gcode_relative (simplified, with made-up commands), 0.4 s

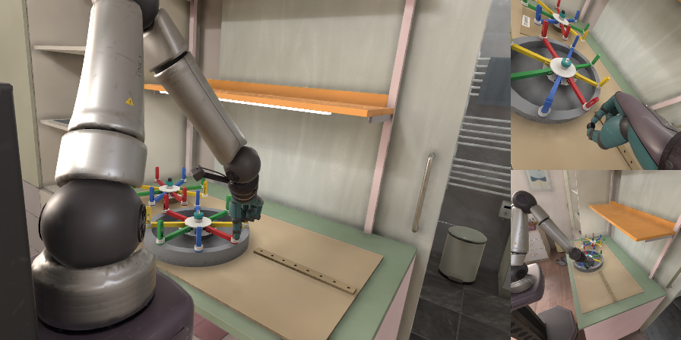R 485 43 112, 0 0 -100, 93 36 0, 3, tips 15 33 124, 16 58 126, 7 44 64, -10 41 57, -21 41 52. Base. Camera -179 -339 483, 86 45 -26, 48 -87 8

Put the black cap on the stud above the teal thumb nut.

G91 G1 X38.6 Y99.2 Z9.3 A0.3 B0.1 C10.7 S0.0
M100 (middle) 0.1 1.1 -1.4
M100 (ring) 0.4 1.8 -0.6
M100 (little) -0.3 0.9 -0.6
